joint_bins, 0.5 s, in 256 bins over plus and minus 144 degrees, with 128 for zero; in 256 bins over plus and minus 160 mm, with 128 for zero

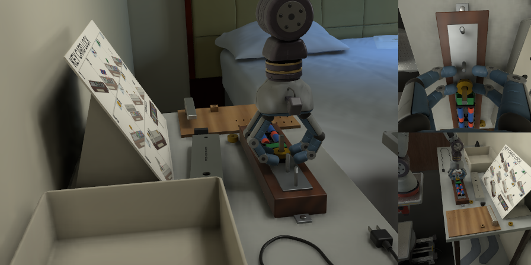R joints -6 16 138 3 27 3, 659 40 849, 0 2 -100, 100 -1 0, 25, tips 19 -20 131, 18 20 131, -18 21 131, -18 -21 131. Torso joints 341. Camera 855 799 1205, -6 -93 -36, -99 9 -5

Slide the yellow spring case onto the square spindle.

128 128 128 128 128 128 50 128 128 128 128 128 128 128 128 128 128 129 128 128
